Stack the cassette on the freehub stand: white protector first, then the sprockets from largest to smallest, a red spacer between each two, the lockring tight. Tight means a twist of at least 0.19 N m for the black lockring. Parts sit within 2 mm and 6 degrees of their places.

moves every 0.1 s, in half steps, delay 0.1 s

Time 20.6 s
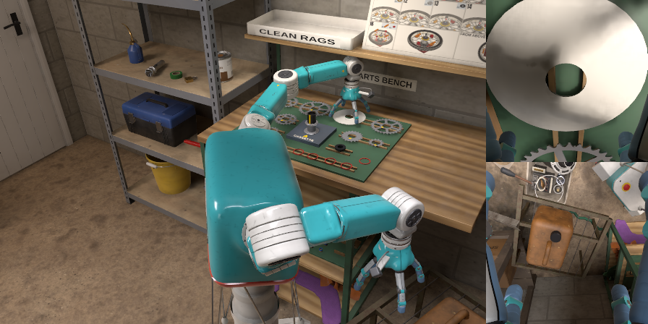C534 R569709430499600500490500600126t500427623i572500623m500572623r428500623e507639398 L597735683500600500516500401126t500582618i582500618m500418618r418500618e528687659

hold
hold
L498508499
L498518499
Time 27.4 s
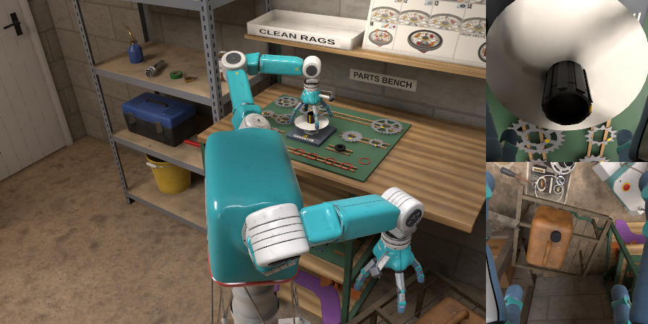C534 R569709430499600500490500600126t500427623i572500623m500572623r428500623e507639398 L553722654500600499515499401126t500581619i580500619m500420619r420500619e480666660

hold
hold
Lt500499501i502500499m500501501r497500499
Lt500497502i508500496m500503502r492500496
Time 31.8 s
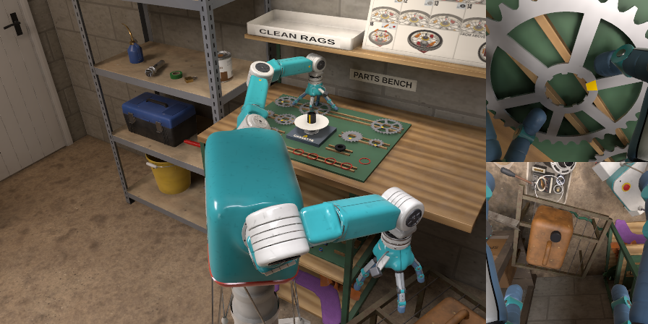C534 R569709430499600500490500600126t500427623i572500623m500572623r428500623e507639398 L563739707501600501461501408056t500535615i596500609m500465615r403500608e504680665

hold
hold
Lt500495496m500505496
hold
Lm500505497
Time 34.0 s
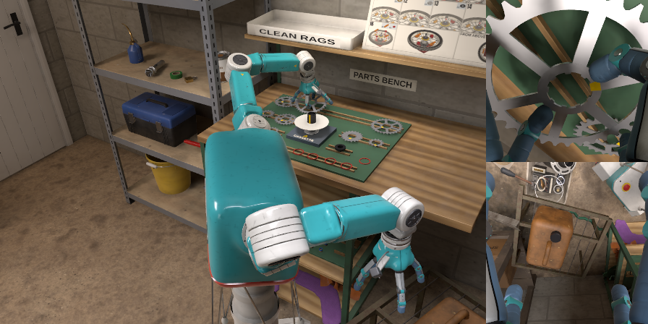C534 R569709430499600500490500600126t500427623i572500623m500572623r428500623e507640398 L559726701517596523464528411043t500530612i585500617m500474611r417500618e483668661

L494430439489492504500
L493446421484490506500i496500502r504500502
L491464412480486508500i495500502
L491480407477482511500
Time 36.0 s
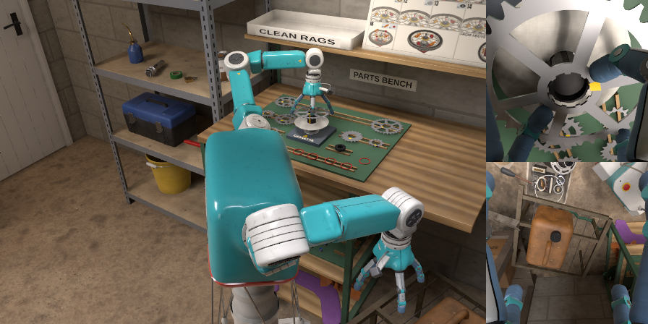C534 R569709430499600500490500600126t500427623i572500623m500572623r428500623e507639398 L553716655496599488490487401043t500530612i578500621m500474611r422500620e483667660

L498502499
hold
L497498496
L497498496503500499500
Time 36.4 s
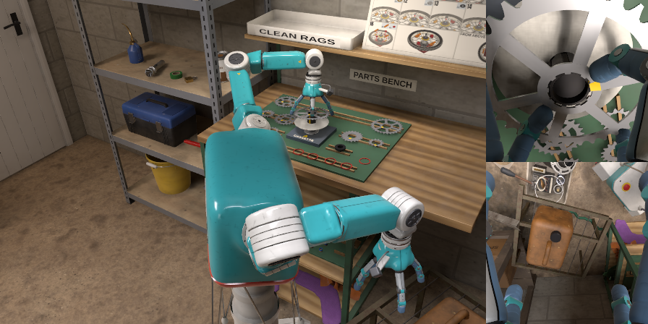C534 R569709430499600500490500600126t500427623i572500623m500572623r428500623e507639398 L553717655496599488490487401043t500530612i578500621m500474611r422500620e483667660

L499498497507500499500
L499498497510500498500
L499498497511500496500
L498498499511500496500
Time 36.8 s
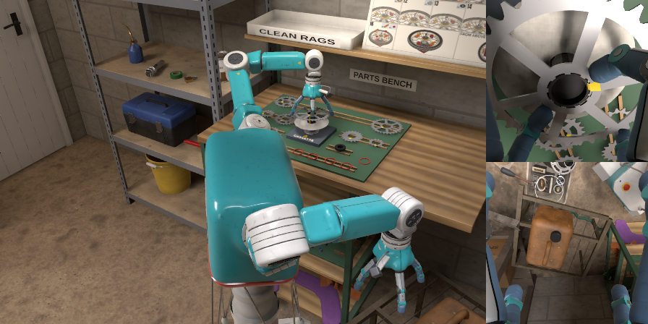C534 R569709430499600500490500600126t500427623i572500623m500572623r428500623e507639398 L553717654497600493490493401043t500530612i578500621m500474612r422500620e483666660

L498498499511500496500
hold
L500498500503500499500
hold
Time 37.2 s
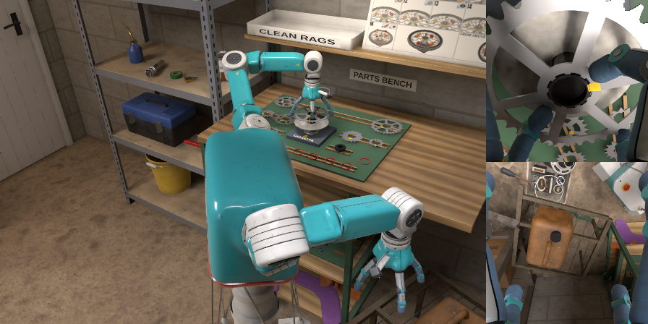C534 R569709430499600500490500600126t500427623i572500623m500572623r428500623e507639398 L553717654499600499490499401043t500530612i578500621m500474612r422500620e481666659

hold
L497512501
L497526501
L500532500
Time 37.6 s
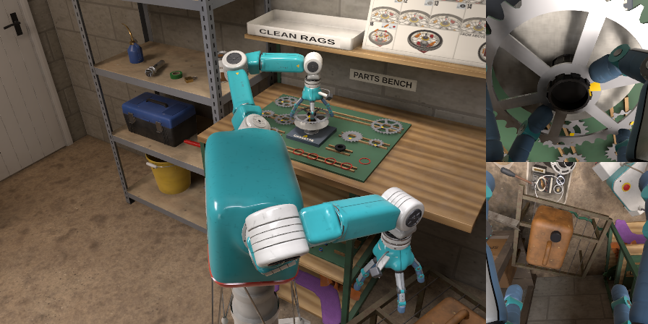C534 R569709430499600500490500600126t500427623i572500623m500572623r428500623e507639398 L553720655499600499490499401043t500530612i578500621m500474612r422500620e481666659

L500530500
L498518499
hold
hold
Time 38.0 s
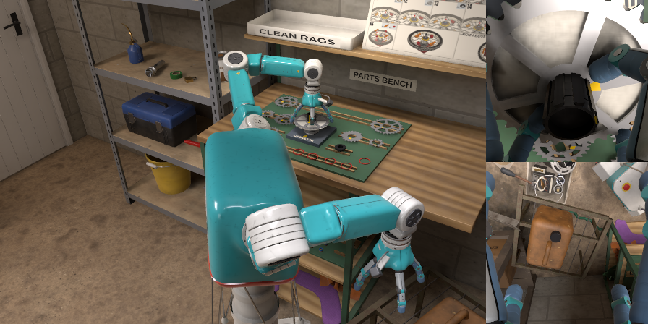C534 R569709430499600500490500600126t500427623i572500623m500572623r428500623e507639398 L553725654499600499490499401043t500530612i578500621m500474612r422500620e482666660

hold
Lt500496498i499500501m500506497r502500501
Lt500499500i500500501m500501500r500500501
Lt500501500i499500500m500498500r501500500
L500496500t500503503i501500499m500497500r501500500
L500492500t500505505i501500499m500493501r499500499
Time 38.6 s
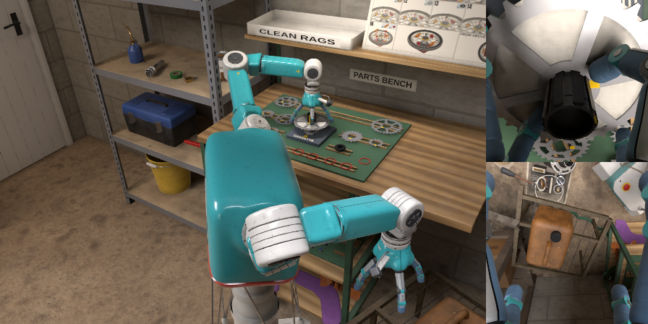C534 R569709430499600500490500600126t500427623i572500623m500572623r428500623e507639398 L553725654499600499490499401043t500530612i578500621m500474612r422500621e481666660

L500488500t500503504i509500495m500492504r490500494e500508504
L497474501t500500499i511500493r487500492
L500458500t500499498i511500493r487500492
L500446500i510500493r490500493
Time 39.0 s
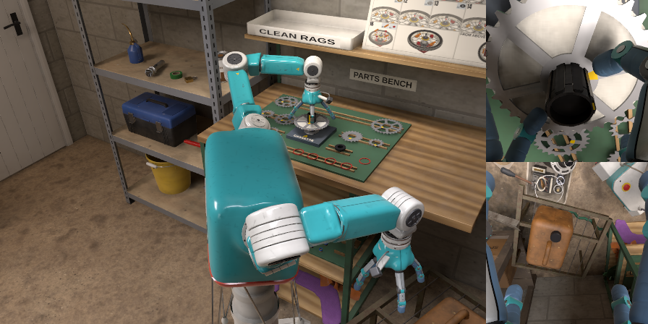C534 R569709430499600500490500600126t500427623i572500623m500572623r428500623e507639398 L553721655499600499490499401054t500533615i586500616m500466615r413500615e481667660

L500444500i508500494
L498464499t500501501r497500497
L498486499t500502501r498500498
L500496500
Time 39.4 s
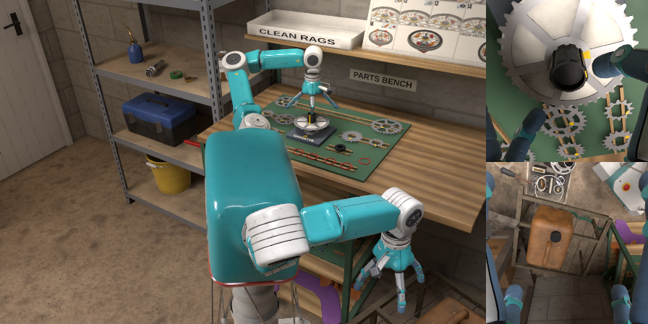C534 R569709430499600500490500600126t500427623i572500623m500572623r428500623e507639398 L553712654499600499490499401055t500534614i595500610m500465616r405500610e482666660

Li501500499
hold
hold
L508492488t500496497m500504496
L521488475500502500500t500496499i501500499m500504499
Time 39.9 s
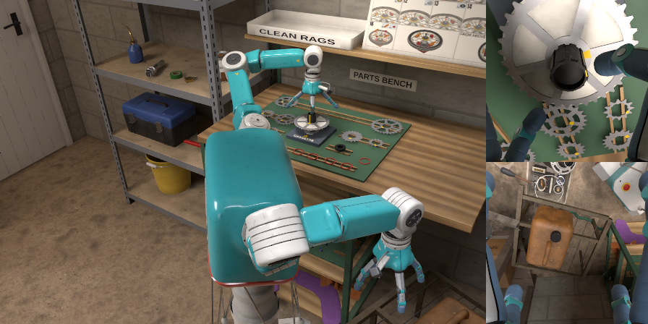C534 R569709430499600500490500600126t500427623i572500623m500572623r428500623e507639398 L553712654499600499490499400056t500535615i595500610m500465615r404500609e482666660

L539490452500506500500t500492497i499500501m500512496r503500503
L552496434500506500500t500498498i501500499m500502498r499500500
L561498423500506500500t500498500i501500499m500505498r501500501
L563500419501508498500t500503500i502500498m500496499r499500499
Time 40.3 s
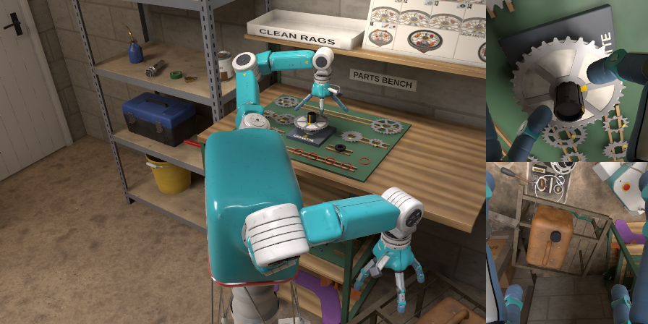C534 R569709430499600500490500600126t500427623i572500623m500572623r428500623e507639398 L562711643499600499487499401042t500529612i594500610m500473612r404500609e492669662

L563506419501508498500t500501499
L562516421501508498500t500501499i503500497
L560532425500508500500
L557544428500506500500e585526481
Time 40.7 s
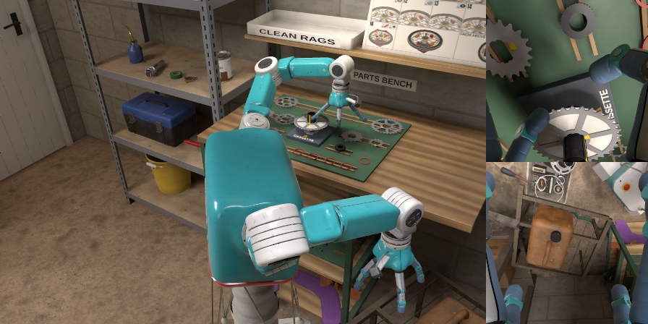C534 R569709430499600500490500600126t500427623i572500623m500572623r428500623e507639398 L576714625500600500480500402047t500530611i594500610m500470611r406500610e513675662

L554552428501506498500i502500498r498500498e581524475
L553552430501508498500
L552552434499508497500
L546548440499506497500
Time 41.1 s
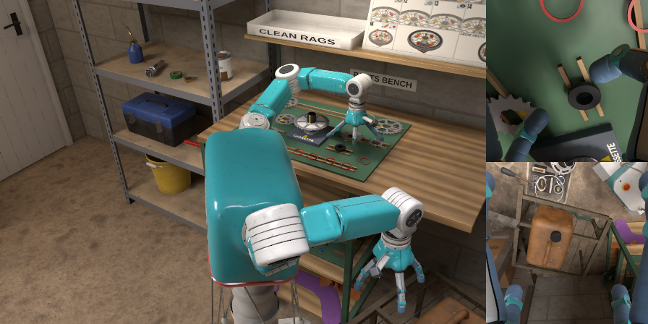C534 R569709430499600500490500600126t500427623i572500623m500572623r428500623e507639398 L589725610500600501475501403047t500530611i594500611m500469611r406500610e531681656

L536536453501504498500r497500497
L525524467
L512510484500502500500
Lr498500498
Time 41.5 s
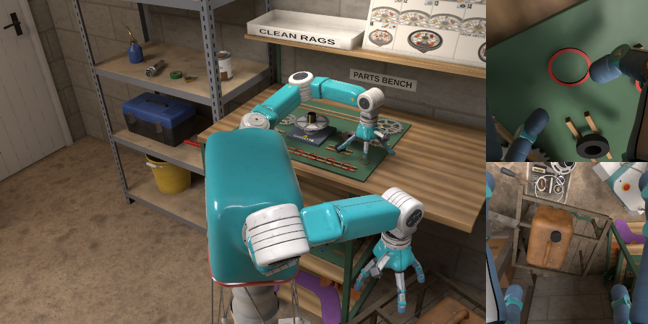C534 R570709430499600500490500600126t500427623i572500623m500572623r428500623e507639398 L596733600500600501473501404047t500530611i594500611m500469611r406500610e543686650

hold
hold
L497508501
L496520500
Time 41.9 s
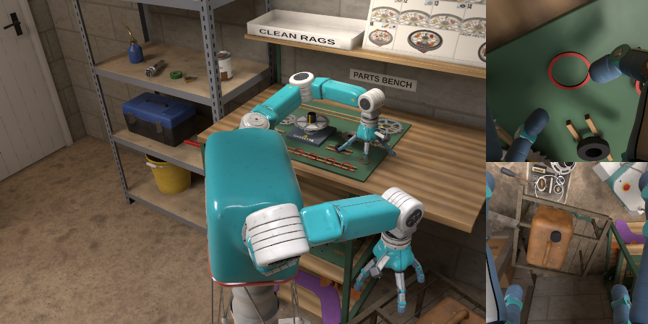C534 R569709430499600500490500600126t500427623i572500623m500572623r428500623e507639398 L596733600500600501472501404047t500530611i594500611m500469611r406500611e543686650

L495526502
L496526500
L496524500
L498520499
